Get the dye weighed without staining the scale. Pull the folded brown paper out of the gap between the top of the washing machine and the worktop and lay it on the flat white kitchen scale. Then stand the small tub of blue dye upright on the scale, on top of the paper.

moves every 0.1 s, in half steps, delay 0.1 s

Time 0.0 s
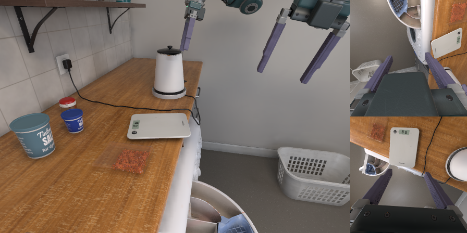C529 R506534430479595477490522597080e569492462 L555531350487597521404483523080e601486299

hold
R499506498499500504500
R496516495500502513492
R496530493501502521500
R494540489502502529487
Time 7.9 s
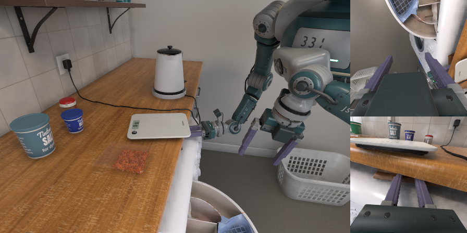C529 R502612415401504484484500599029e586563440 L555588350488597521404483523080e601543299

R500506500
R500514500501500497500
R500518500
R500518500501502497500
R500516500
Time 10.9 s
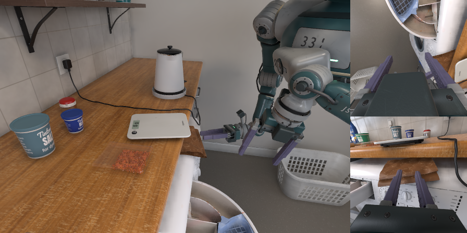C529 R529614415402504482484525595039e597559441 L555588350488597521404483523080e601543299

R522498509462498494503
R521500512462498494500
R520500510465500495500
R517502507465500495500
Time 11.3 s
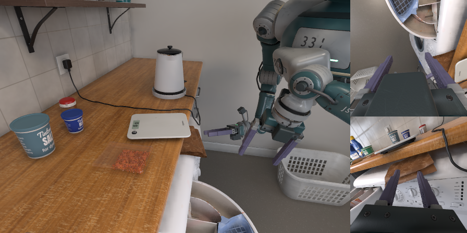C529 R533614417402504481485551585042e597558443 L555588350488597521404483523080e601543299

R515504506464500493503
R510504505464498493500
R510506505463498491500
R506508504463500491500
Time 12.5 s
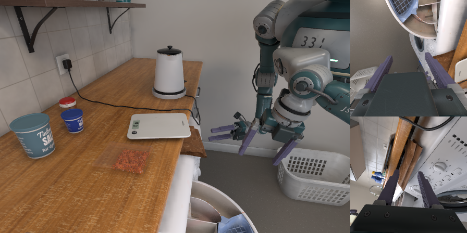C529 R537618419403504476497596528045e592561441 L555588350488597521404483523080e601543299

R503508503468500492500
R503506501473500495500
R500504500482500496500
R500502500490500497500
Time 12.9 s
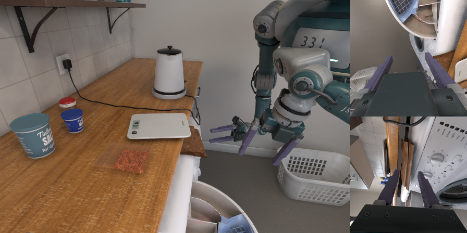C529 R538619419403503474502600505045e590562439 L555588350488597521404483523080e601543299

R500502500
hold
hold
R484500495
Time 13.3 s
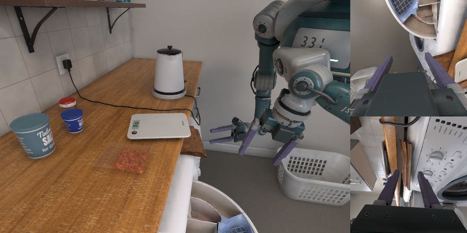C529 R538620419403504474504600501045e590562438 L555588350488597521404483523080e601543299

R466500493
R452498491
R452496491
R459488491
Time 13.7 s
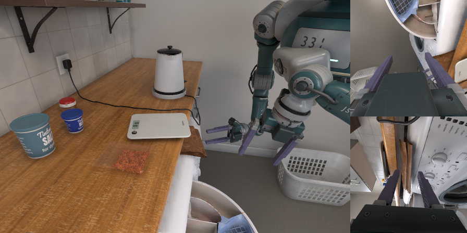C529 R532619418403504474503600501045e588562440 L555588350488597521404483523080e601543299

R468478492e505486528
R473472495
R475472494
R475476494
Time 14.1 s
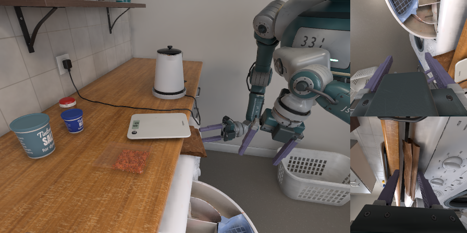C529 R524615416403504474504600501045e588559447 L555588350488597521404483523080e601543299

R477480495
R487488498
hold
hold
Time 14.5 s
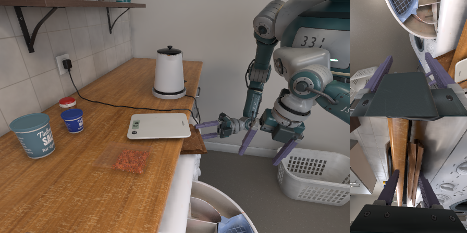C529 R520612415403504474504600501045e588558449 L555588350488597521404483523080e601543299

R499500498500498500460
R499500498500498500460
R500500500500500500460
hold
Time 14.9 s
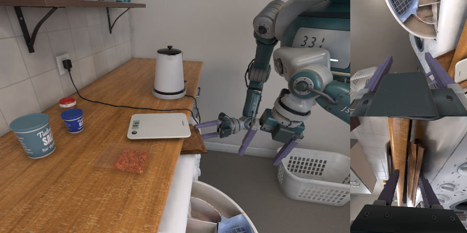C529 R520612415404504473504600501045e587558449 L555588350488597521404483523080e601543299

hold
R500500500500500500465
hold
hold
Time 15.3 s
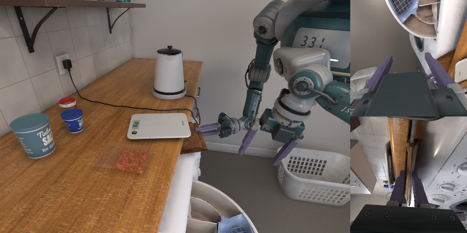C529 R520612415404504474504600501013e587558449 L555588350488597521404483523080e601543299

hold
hold
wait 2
R502500499
R520500497
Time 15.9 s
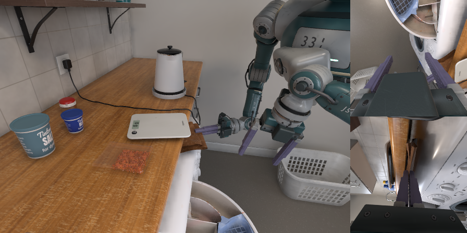C529 R520612415404504474504600501002e588558449 L555588350488597521404483523080e601543299

R544502493500498500500
R569506491500496500500
R583508489501494502500
R588506487
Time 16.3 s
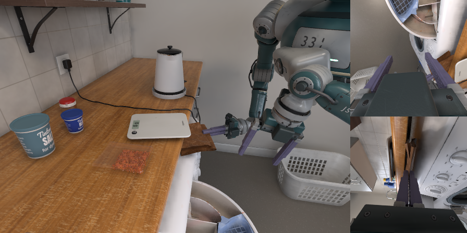C529 R530612414404504472504600501002e591557448 L555588350488597521404483523080e601543299

R584506486498496501500
R572506488500496500500
R552504493500496500500
R528502497
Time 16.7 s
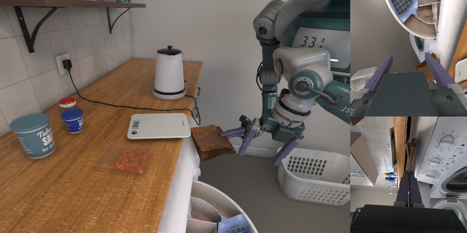C529 R548614411405503469503600501002e597558442 L555588350488597521404483523080e601543299

hold
hold
hold
hold
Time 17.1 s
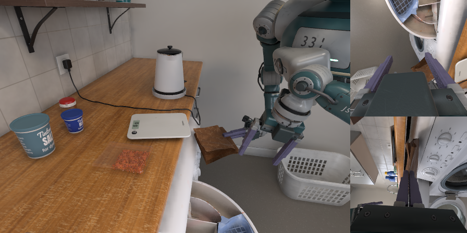C529 R549614411405503469503600501002e597558442 L555588350488597521404483523080e601543299

R500496500 L500498500
R500486500e504486499 L500486500e500488500
R500470500e503470497 L500470500e500470500
R499456498e502456499 L500454500e500456500
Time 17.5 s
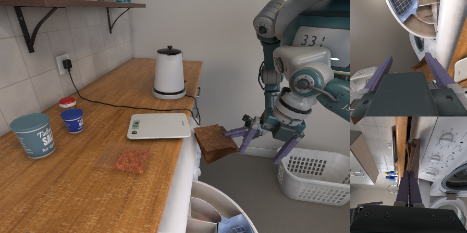C529 R549611411405503469503600501002e598555442 L555585350488597521404483523080e601540299

R499444498e504448511 L500446500e497450499
R500446500e504448511 L500446500e496452499
R501450502e502452506 L498452501e498454501
R498454501e499456498 L498454501e500454500
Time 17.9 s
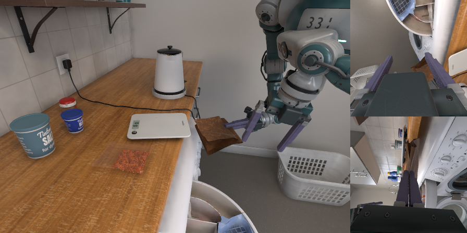C529 R549600411405504469503600501002e599544444 L555574350488597521404483523080e600530299

R498454501e499456498 L500454500e500454500
R500456500e499458496 L500458500e500456500
R500458500e498458494 L500460500e502456499
R500468500e492466484 L500470500e504460501
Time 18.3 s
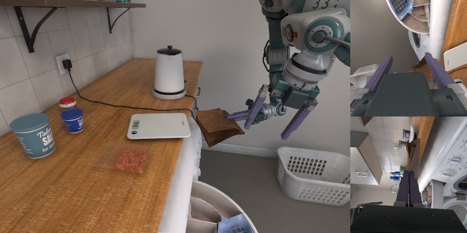C529 R549591411405503469503600501002e598535444 L555565350488597521404483523080e600521299

R499484498 L500484500
hold
hold
hold
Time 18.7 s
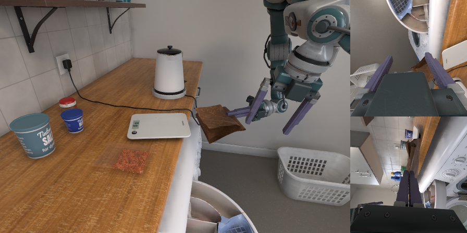C529 R549589411405503469503600501002e598533442 L555563350488597521404483523080e601518299

L500498500
hold
R499496503
R495478504
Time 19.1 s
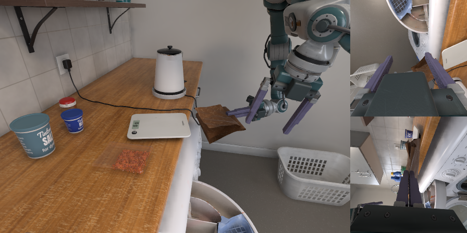C529 R549589411405503469503600501002e598533442 L555563350488597521404483523080e601518299

R484458503501502497500
R465440503
R443434500501502497500
R419444498499502498500
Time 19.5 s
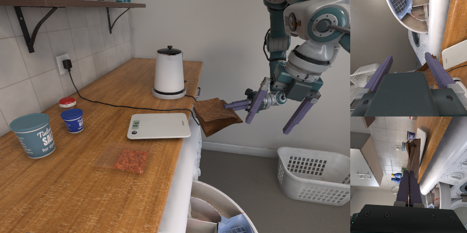C529 R544580412405506470505600502002e599527451 L555563350488597521404483523080e601518299

R407462494499502498500
R398472493499504498500e475500515
R398476493
R398478493501504497500
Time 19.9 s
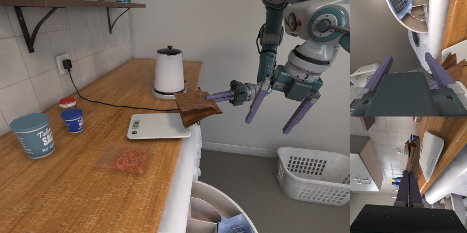C529 R522572410404507472507600502002e594524458 L555563350487597521404483523080e601518299

R398476493501504497500
R401476494501504496500
R410478495501504496500
R427484496
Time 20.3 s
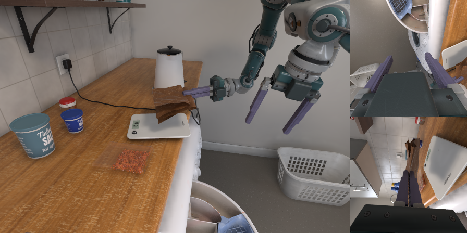C529 R504567409404509474509600503002e589526458 L555563350487597521404483523080e601518299

R451490498
R475496500
hold
R500500500
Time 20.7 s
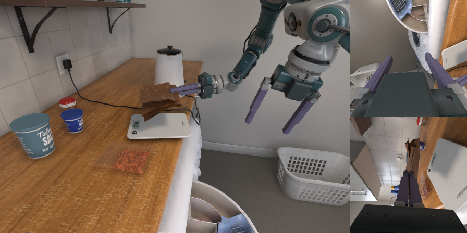C529 R495565408404510475510599503002e584528457 L555563350488597521404483523080e601518299

hold
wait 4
R504522501501502496500
R508544499502502489500
R513562500503500484500
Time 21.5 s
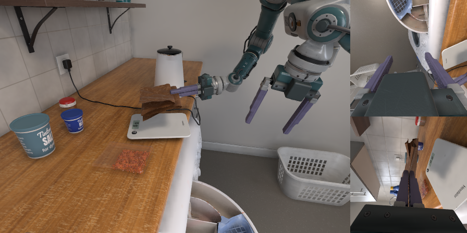C529 R496569408404513476513599503002e584529456 L555563350488597521404483523080e601518299

R513572502504500482500
R513574502504500482500
R513574500504502482500
R511564501503502484500
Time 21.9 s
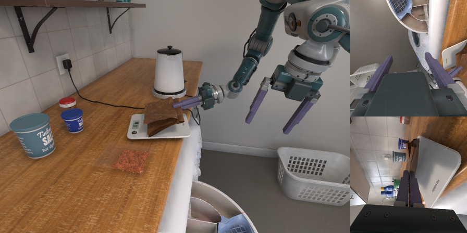C529 R498582408406524476523597506002e583531454 L555563350488597521404483523080e601518299

R511552501502500489500
R507530502502500493500
hold
hold
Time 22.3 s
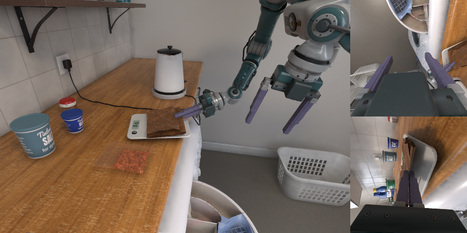C529 R500591408407531477530595507002e582533451 L555563350488597521404483523080e601518299

hold
R496496501503500490511
R494492500506500481533
R492488501507500477500
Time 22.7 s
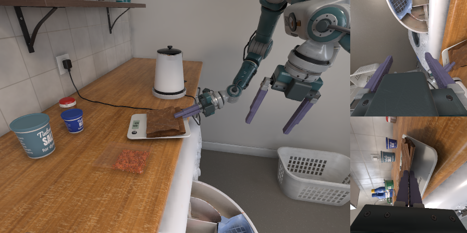C529 R499590409410537479536593509007e584533451 L555563350488597521404483523080e601518299

R490484497505498477500
R492482496505498473535
R498488494508498468500
R513496495509498465525
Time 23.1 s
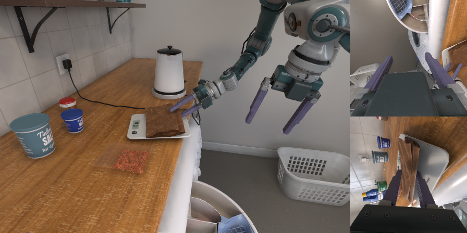C529 R498587408418554480552584513043e579529457 L555563350487597521404483523080e601518299

R534500499506500475500
R544490500506498485514
R537466498509494490500
R520446495513490494505
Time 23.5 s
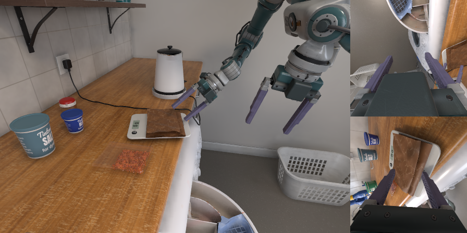C529 R504585408426565481562576518066e575525462 L555563350488597521404483523080e601518299

R504442494515488495500
R498456494512490498500
R497476497
hold
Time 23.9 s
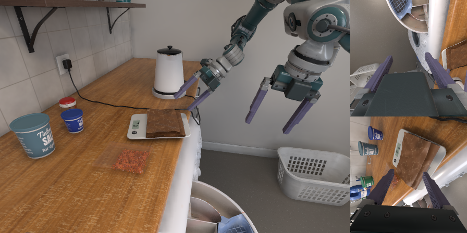C529 R505575407429568482563572529070e569519467 L555563350487597521404483523080e601518299

hold
R498500501500500500500
hold
hold
R484490501506498504500
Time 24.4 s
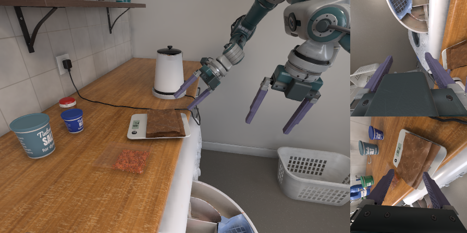C529 R505575407429568482563572529070e569519467 L555563350488597521404483523080e601518299

R463480504513494508500
R439468508521490512500
R425460511529488516503
R419454511532488519500
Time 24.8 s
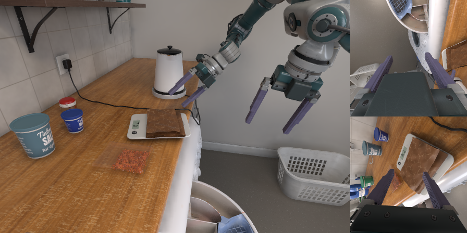C529 R497570408426566486556572540070e560518466 L555563350487597521404483523080e601518299

R418452509530486519500
R418448507529486517500
R420446506532486519500
R423444503532486519500
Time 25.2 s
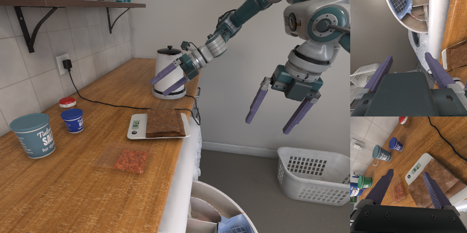C529 R482561409420559491544569558073e552515465 L555563350487597521404483523080e601518299

R423444503530486519500
R424442501529486517500
R425442498532486519503
R425440496532486519500
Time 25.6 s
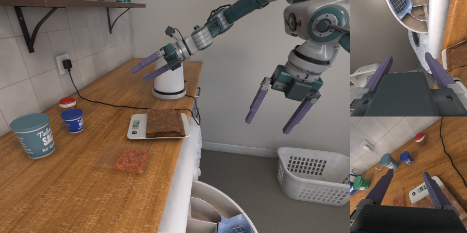C529 R464548410412548495527557578073e541510461 L555563350487597521404483523080e601518299

R426440494530486519500
R427440491529486517500
R428440489529486517500
R428440487530486519500
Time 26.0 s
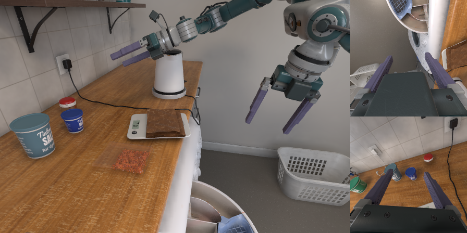C529 R451538408408539496514543589076e536509457 L555563350487597521404483523080e601518299

R430440486530486519500
R430440482532486519500
R432440479532486519503
R436442480530486519500
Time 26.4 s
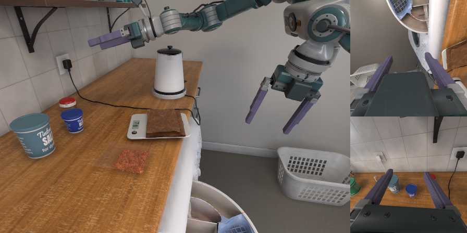C529 R436525405404527494500524597076e530508451 L555563350487597521404483523080e601518299

R438444481527486518500
R450456483522488514500
R466470486516492509500
R482486491508496506500
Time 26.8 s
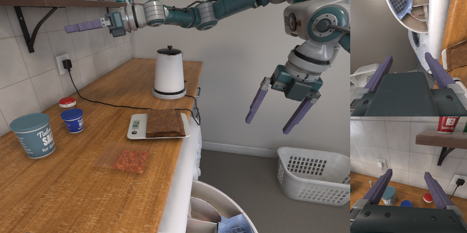C529 R422513401402517489489503599079e524506442 L555563350487597521404483523080e601518299

R495494498
R500500500
R500500500500500500500
hold
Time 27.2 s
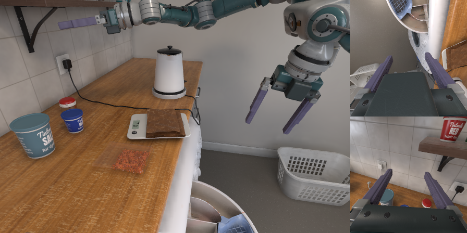C529 R421512400402515488488500599079e524506442 L555563350488597521404483523080e601518299

hold
R500504500 L500502500
R500510500e502510499 L500508500e500508500
R500520500e500522500 L500520500e500520500
R500530500e500532500 L502530499e500530500
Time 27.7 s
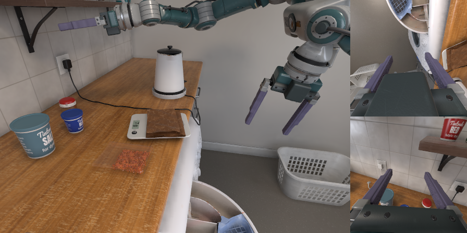C529 R421514400402515488488500599079e524507442 L555564350488597521404483523080e601518299

R500538500e500538500 L500538500e500538500
R500546500e500544500 L500546500e502544499
R500554500e502550499 L500554500e503548501
R500554500e502550499 L500554500e503548501
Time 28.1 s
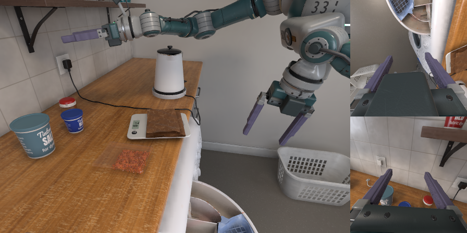C529 R421524400402515488488500599079e524517441 L555574350488597521404483523080e601528299

R500548500e500546500 L500548500e502546499
R501542502e501544502 L500542500e500544500
R501544502e501544502 L500542500e500544500
R500546500e500544500 L500544500e500544500
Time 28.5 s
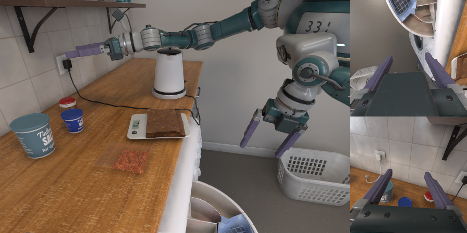C529 R421532400402515488488500599079e524524441 L555583350488597521404483523080e601535299

R500544500e500544500 L500544500e500544500
R500544500e500544500 L500544500e500544500
R500542500e500542500 L500542500e500544500
R500544500e500544500 L500544500e500544500
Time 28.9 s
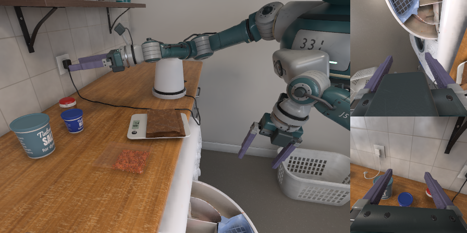C529 R421541400402515488488500599079e524533442 L555592350488597521404483523080e601544299

R500540500e500544500 L498542501e498544501
R500544500e500544500 L500544500e498544501
R500544500e500544500 L500544500e500544500
R500544500e500544500 L500544500e500544500
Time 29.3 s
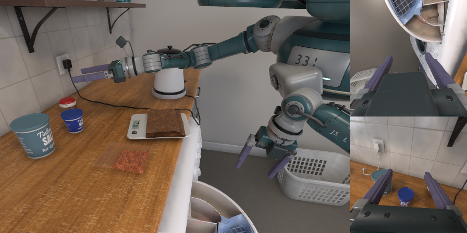C529 R421550400402515488488500599079e524542442 L555601350488597521404483523080e601553299

R500544500e500544500 L500542500e500544500
R500546500e500544500 L500544500e500544500
R500542500e500542500 L500542500e500542500
R500544500e500544500 L499544498e500544500
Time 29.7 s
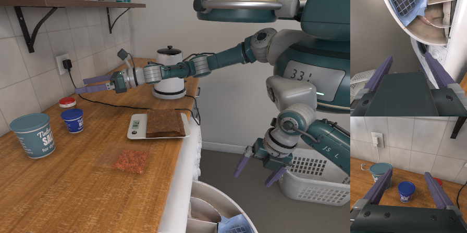C529 R421559400402515488488500599079e524551441 L555610350488597521404483523080e601562299

R500544500e500544500 L500544500e500544500
R500542500e500544500 L500542500e500544500
R500538500e498540501 L500538500e497540499
R500530500e499538503 L500530500e495538498
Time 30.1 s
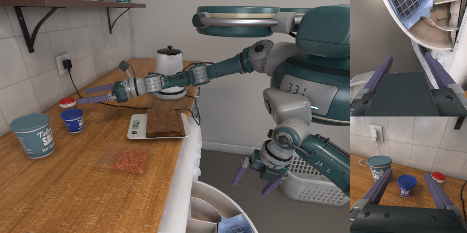C529 R421568400402515488488500599079e524560441 L555619350488597521404483523080e601571299

R500520500e499526503 L500522500e497528499
hold
hold
R500502500
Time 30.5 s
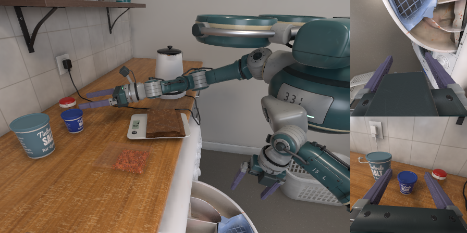C529 R421571400402515488488500599079e524565442 L555622350487597521404483523080e601577299

hold
hold
hold
R490516497501500497500
R480530496
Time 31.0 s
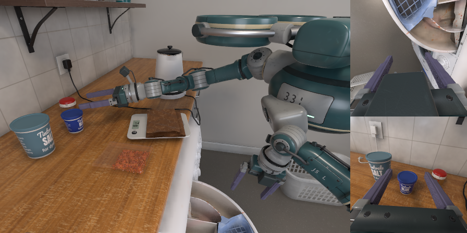C529 R421572400402515488488500599079e523565441 L555622350488597521404483523080e601577299

R471540495501500496500
R469544496500500494500
R471540495
R475536496501500496500
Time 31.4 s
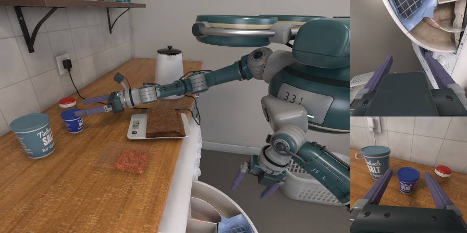C529 R415580399402519488488500599079e521567433 L555622350488597521404483523080e601577299

R478528497501500496500
R478522497501500496500
R476518498
R478518499501500497500
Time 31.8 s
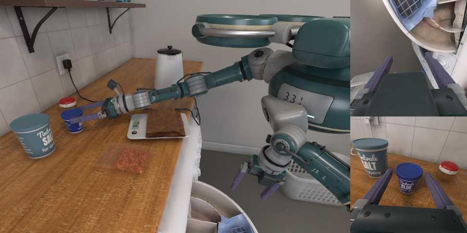C529 R411585399403521488488500599079e520566428 L555622350488597521404483523080e601577299

R479514501
R483514500501500496500
R492510496
hold
